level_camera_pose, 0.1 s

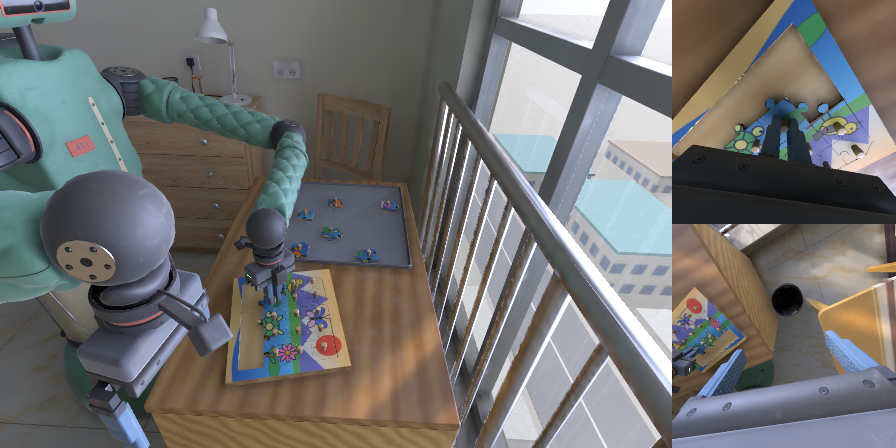R -169 377 237, 0 100 0, -26 0 -96, 110. L -140 672 657, 0 100 0, 70 0 71, 10. Base. Camera 702, 1 56 83, 100 -2 0
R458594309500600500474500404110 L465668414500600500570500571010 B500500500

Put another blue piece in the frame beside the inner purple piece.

L465668414500600500570500571023
